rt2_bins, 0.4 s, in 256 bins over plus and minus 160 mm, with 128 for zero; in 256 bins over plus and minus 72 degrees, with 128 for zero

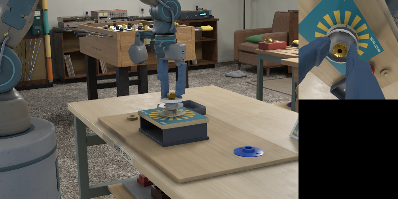R 520 0 148, -1 0 -100, -60 80 0, 35. Camera -70 -1352 460, 36 91 -22, 93 -37 -4

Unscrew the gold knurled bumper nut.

0 139 130 128 127 128 37 157
